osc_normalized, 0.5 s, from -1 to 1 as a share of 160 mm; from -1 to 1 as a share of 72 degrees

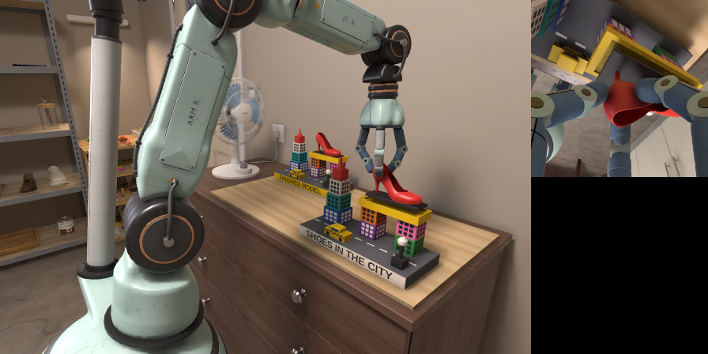R 414 -111 1083, -5 -9 -99, 1 -100 9, 26, tips 0 -18 146, 19 12 146, -19 12 147. Base. Camera -187 -481 1275, 58 76 -30, 79 -61 -1

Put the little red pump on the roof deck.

[0.033, 0.032, -0.053, -0.013, 0.007, -0.001, 0.84, 0.000, -0.034, 0.015, 0.025, 0.017, 0.018, -0.020, 0.016, 0.016, 0.000, 0.000, 0.000]
